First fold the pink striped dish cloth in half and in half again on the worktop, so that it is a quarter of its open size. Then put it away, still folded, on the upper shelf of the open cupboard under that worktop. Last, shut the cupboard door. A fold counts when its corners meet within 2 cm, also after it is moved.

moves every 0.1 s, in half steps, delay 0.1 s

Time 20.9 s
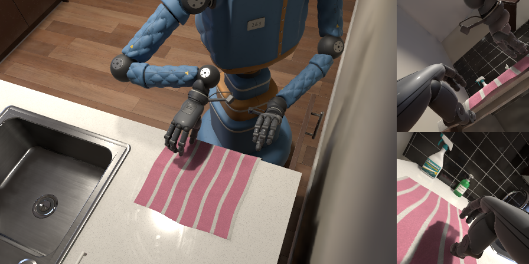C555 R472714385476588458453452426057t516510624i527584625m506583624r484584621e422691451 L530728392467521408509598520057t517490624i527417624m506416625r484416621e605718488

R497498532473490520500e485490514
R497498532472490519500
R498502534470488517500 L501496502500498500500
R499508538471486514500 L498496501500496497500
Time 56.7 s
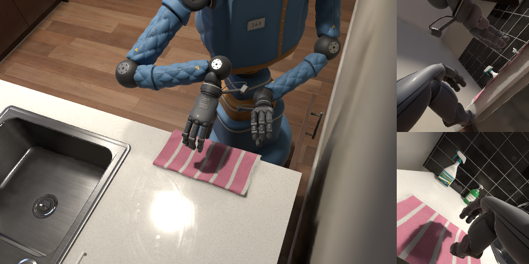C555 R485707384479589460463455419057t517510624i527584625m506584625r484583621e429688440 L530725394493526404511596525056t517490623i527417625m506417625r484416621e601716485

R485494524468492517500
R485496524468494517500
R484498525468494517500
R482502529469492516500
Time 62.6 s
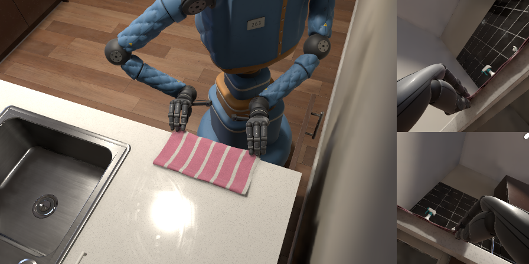C555 R467723407490515402494401486000t517537625i524550625m506550626r487548621e413695474 L524723382493526404511596526000t517465624i524450625m506451625r487453621e589710480

Rm500494497 Li499509497
hold
Lm500505498
R501492502 L501492504
R501486502 L501486504
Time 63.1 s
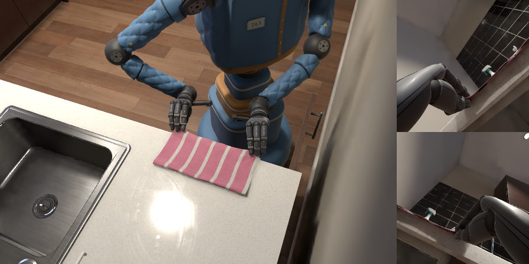C555 R467723407490515402494401486000t517537625i524549624m506549626r487548621e413695474 L524723382493526404511596526000t517464624i524449625m506451625r487453621e589710480

R502478503 L501480502
R501474502 L501474502
R499470496506498498500 L502470499502498499500
R498468487512496496500 L502468496506496498500
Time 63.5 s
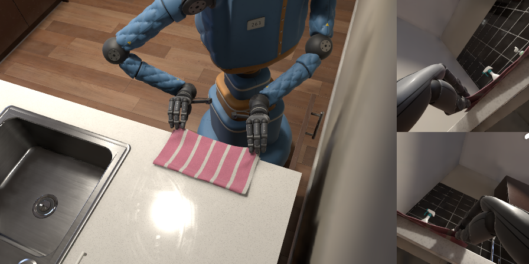C555 R467719407490516402494401485000t517537625i524549624m506549626r487548621e412692473 L524719382493527404511596526000t517464624i524449625m506452625r487453621e591710480

R496466478518492494500 L500468493512494496500
R497468472522490493500 L500468490514494495500
R498474477521492494500 L498474491510494497500e499488488
R499480486514494495500 L501482494508496497500e499486486
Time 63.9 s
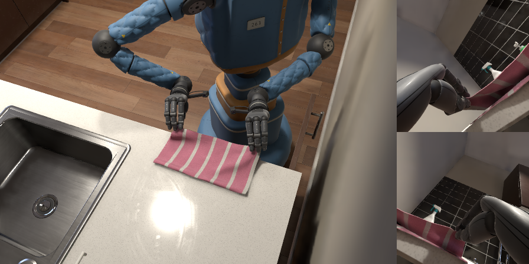C555 R467713402497530405491405470000t517537625i524549624m506549626r487548621e408679467 L524713379498535406512593534000t517464624i524449625m506452625r487453621e592709479

R500488493506496498500 L502488499
hold
hold
hold
R500492497504498499500 L500492500503498500500
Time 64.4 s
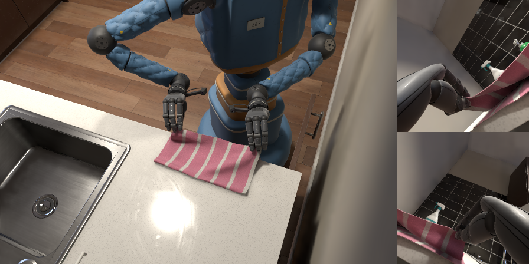C555 R466712400500534406490407466000t517536625i524549624m506549626r487548621e408672463 L524712379499537407513592537000t517464624i524449625m506452625r487453621e592707477

R500484490510496497500 L500486497506496498500e496484488
R497474480518492494500 L500476493510494497500e497472480
R496468471524490492500 L502468489514492495500e494472479
R496462465527488492500 L500462487516492495500e492466479
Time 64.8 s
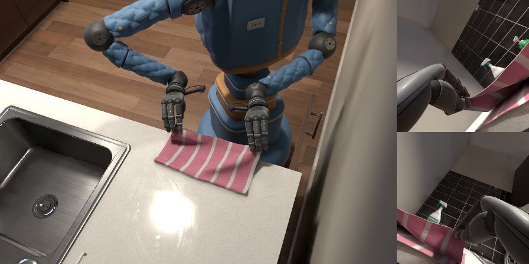C555 R466709397504541409489410458000t517536625i524549624m506549626r487548621e408663459 L524709377503541409513590541000t517464624i524449625m506452625r487453621e592704475

R498454464530486493500 L503456490516490495500e492458473
R502442469531484494500 L506444498514490495500e502448469
R505430474530484497500e556338521 L510434507510488497500e508440467
R512416479530484500500e540358567 L516420515506486498500e508440471
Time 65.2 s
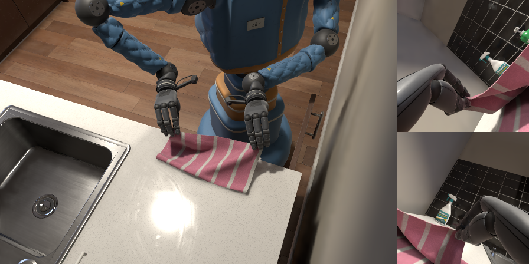C555 R466699389517562423491424436000t516537625i524549624m506549626r487548621e420621454 L525699375512552415513584553000t517464624i524449625m506452625r487453621e592692467

R512408483530482503500e526384601 L517414522504486499500e508442474
R512406486530480503500e515416614 L519410526503484500500e509436476
R512406486530480503500e505450606 L521410524502484499500e506422475
R515406484528480501500t502517495e499474586 L520410523502484499500e505412476
